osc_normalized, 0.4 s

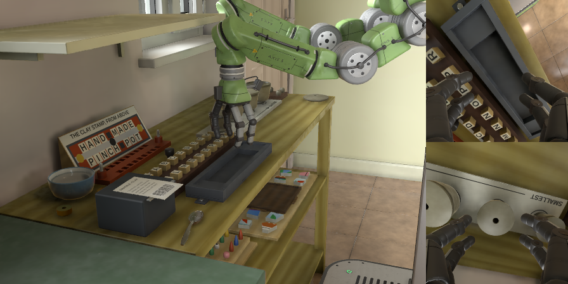R 529 -3 119, 0 0 -100, -27 96 0, 72, tips 19 -45 146, 18 44 146, -18 44 146, -18 -44 146. L 383 359 79, 0 0 -100, -82 57 0, 73, tips 19 45 146, 18 -44 146, -18 -44 146, -18 45 146. Base. Camera -61 1462 453, 39 -87 -31, -91 -40 -3

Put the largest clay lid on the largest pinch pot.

[-0.004, -0.009, 0.004, 0.000, 0.000, 0.000, -0.14, 0.000, 0.000, 0.000, 0.000, 0.000, 0.000, 0.000, 0.000, 0.000, 0.000, 0.000, 0.000, 0.000, 0.000, 0.000, 0.000, 0.000, 0.000, -0.17, 0.000, 0.000, 0.000, 0.000, 0.000, 0.000, 0.000, 0.000, 0.000, 0.000, 0.000, 0.000, 0.000, 0.000, 0.000]
